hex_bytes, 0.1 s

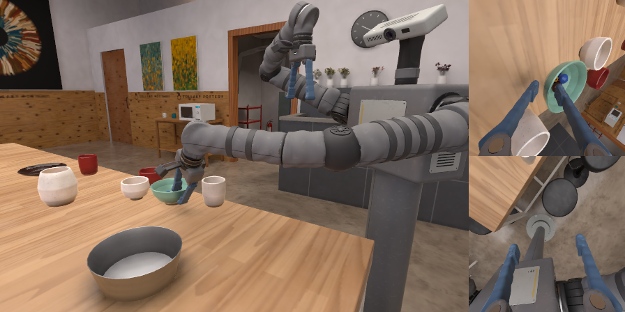R 227 16 936, 0 100 0, -26 0 97, 124. L -175 314 785, -33 81 48, -47 -59 66, 36. Camera 367, 0 24 97, 100 1 0

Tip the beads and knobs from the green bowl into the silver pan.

800800800800800800000800800800800800800B5E
